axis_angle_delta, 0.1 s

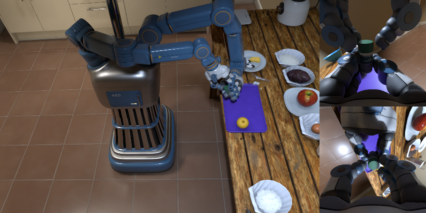R 277 500 141, 14 50 -86, 28 81 52, 23, tips 0 -24 116, 15 22 117, -15 22 117. L 282 516 91, 93 -36 2, -32 -86 -41, 5, tips 0 4 116, 12 -23 124, -15 -25 124. Camera 1139 318 1035, -64 -9 -76, -4 100 -9

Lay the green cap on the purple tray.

right position: -0.2 0.1 0.0; rotation: 0.12 0.45 -0.89 27.7; gripper: 2.3; thumb: 0.0 0.0 0.0; index: 0.0 0.0 0.0; middle: 0.0 0.0 0.0
left position: 0.0 0.0 0.0; gripper: 0.0; thumb: 0.0 -3.1 -3.5; index: -0.2 2.1 -0.9; middle: 1.0 3.5 -1.9
